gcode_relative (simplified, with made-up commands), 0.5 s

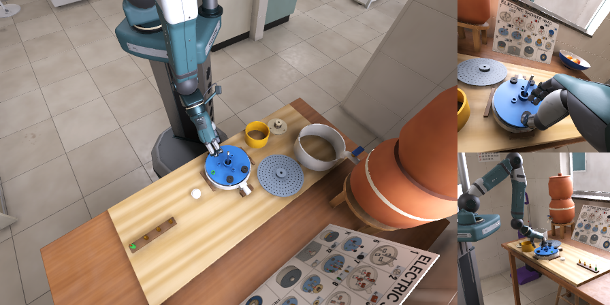R 330 296 101, -10 33 -94, 94 33 2, 33, tips 15 23 125, 24 70 125, 6 73 127. Base. Camera 732 419 748, -51 -10 -86, -23 97 2

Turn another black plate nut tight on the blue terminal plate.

G91 G1 X42.1 Y87.5 Z41.6 A-26.9 B-11.9 C43.7 S31.9
M100 (middle) 0.4 -2.3 -2.1
